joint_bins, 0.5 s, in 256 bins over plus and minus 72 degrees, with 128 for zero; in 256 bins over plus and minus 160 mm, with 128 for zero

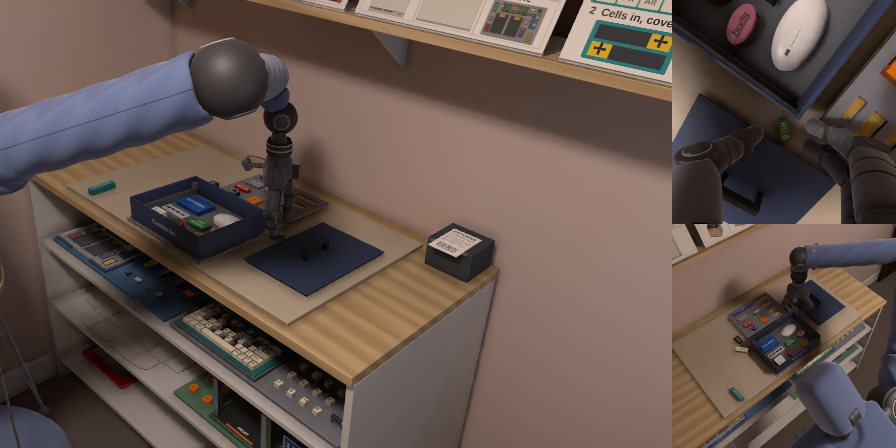R joints 122 41 -123 106 -73 20 107, 752 -277 59, -1 0 -100, 71 70 0, 53, tips 0 -38 177, 15 37 178, -15 37 178. Torso joints 498. Base. Camera 12 -1432 782, 55 69 -47, 80 -59 7

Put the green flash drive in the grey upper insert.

126 128 128 128 129 126 129 63 128 135 128 128 119 128 128 121 128 128 128 128 128
